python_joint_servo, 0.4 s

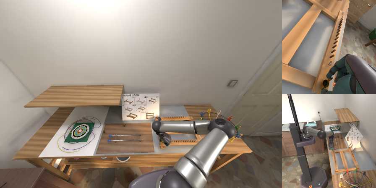R joints 63 79 64 121 80 -89 -12, 381 -124 83, 7 17 -98, -33 -93 -18, 14, tips 13 26 124, 15 67 125, 6 43 74, -10 40 66, -21 39 60. Torso joints 848. Base. Camera 27 136 888, 78 -15 -60, -19 -98 0
arm.servo_j([1.099, 1.384, 1.125, 2.107, 1.390, -1.545, -0.215])
arm.gripper.move(0.014)
arm.move_thumb(0.013, 0.026, 0.124)
arm.move_index(0.015, 0.067, 0.125)
arm.move_middle(0.006, 0.043, 0.074)
arm.move_ring(-0.010, 0.040, 0.066)
arm.move_little(-0.021, 0.039, 0.060)
torso.move(0.848)
base.move(0.000, 0.000, 0.000)

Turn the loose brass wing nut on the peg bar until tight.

arm.servo_j([1.135, 1.496, 1.221, 1.864, 1.809, -1.607, 0.574])
arm.gripper.move(0.013)
arm.move_thumb(0.017, 0.027, 0.125)
arm.move_index(0.015, 0.067, 0.126)
arm.move_ring(-0.010, 0.040, 0.065)
torso.move(0.847)
